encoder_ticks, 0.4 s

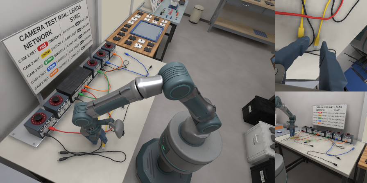R joints -7 39 87 3 74 -83, 557 79 52, -34 1 -94, -94 3 34, 34. Torso joints 56. Base. Camera 535 419 842, -16 -65 -74, -98 5 17
1968,2489,3036,2086,2888,1109,34,56,0,0,2048

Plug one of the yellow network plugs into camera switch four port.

1968,2499,3047,2081,2869,1094,18,56,0,0,2048
